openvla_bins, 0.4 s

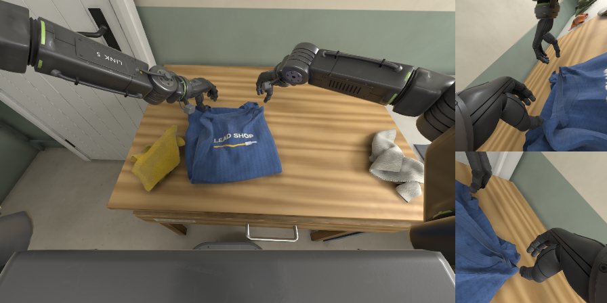R 123 -193 610, -2 50 87, -36 -81 46, 28, tips 13 20 104, 17 60 105, 4 60 105, -10 61 102, -24 63 92. L -60 -163 583, 20 34 92, -61 78 -15, 30, tips 13 -18 104, 18 -60 105, 3 -61 105, -11 -61 102, -24 -63 92. Base. Head 0 57. Camera 638, 0 -54 -84

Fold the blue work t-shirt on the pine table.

129 131 133 124 134 133 93 128 128 128 128 128 128 128 128 128 128 128 128 128 128 128 125 134 134 111 91 99 94 128 128 128 128 128 128 128 128 128 128 128 128 128 128 128 128 128 128 128 128
